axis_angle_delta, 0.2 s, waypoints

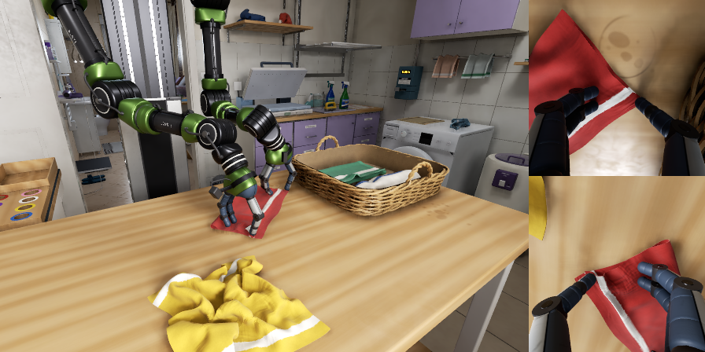R 573 89 897, -1 0 -100, -93 -38 1, 58, tips 0 -38 146, 12 37 146, -12 37 147. L 425 294 898, 0 -1 -100, 7 100 -1, 51, tips 0 34 145, 12 -33 146, -12 -33 147. Base. Camera 1123 -159 1263, -81 46 -36, 50 87 0

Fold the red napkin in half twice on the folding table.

right position: 0.2 0.0 -0.4; rotation: -0.48 0.83 -0.27 0.2; gripper: 6.9; thumb: 0.0 -0.6 0.0; index: 0.0 0.6 0.0; middle: 0.0 0.5 -0.1
left position: 0.0 0.0 0.0; gripper: 5.1; thumb: 0.0 0.0 0.0; middle: 0.0 -0.1 0.0
base: 0.0 0.0 0.0
